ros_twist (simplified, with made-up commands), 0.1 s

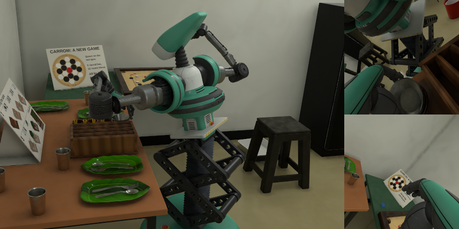R 366 -335 355, 46 8 -88, 87 15 47, 96, tips 15 -12 123, 21 106 124, 4 106 125, -13 107 122, -28 104 102. L 332 185 96, 0 2 -100, 72 69 2, 86, tips 15 6 125, 24 -97 127, 6 -92 126, -10 -43 56, -22 -42 51. Base. Camera -770 1625 816, 46 -81 -36, -86 -50 4

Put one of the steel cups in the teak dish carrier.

right_twist: {linear: {x: 0.000, y: 0.000, z: 0.000}, angular: {x: 0.00, y: 0.00, z: 0.00}}
right_gripper: {position: 0.096}
right_thumb: {thumb_x: 0.000, thumb_y: 0.000, thumb_z: 0.000}
right_index: {index_x: 0.000, index_y: 0.000, index_z: 0.000}
right_middle: {middle_x: 0.000, middle_y: 0.000, middle_z: 0.000}
right_ring: {ring_x: 0.000, ring_y: 0.000, ring_z: 0.000}
right_little: {little_x: 0.000, little_y: 0.000, little_z: 0.000}
left_twist: {linear: {x: 0.000, y: 0.000, z: 0.000}, angular: {x: 0.00, y: 0.00, z: 0.00}}
left_gripper: {position: 0.096}
left_thumb: {thumb_x: 0.000, thumb_y: 0.000, thumb_z: 0.000}
left_index: {index_x: 0.000, index_y: -0.023, index_z: -0.006}
left_middle: {middle_x: 0.000, middle_y: -0.038, middle_z: 0.000}
left_ring: {ring_x: 0.000, ring_y: 0.006, ring_z: 0.026}
left_little: {little_x: 0.005, little_y: 0.006, little_z: 0.021}
cmd_vel: {linear: {x: 0.000, y: 0.000}, angular: {z: 0.00}}
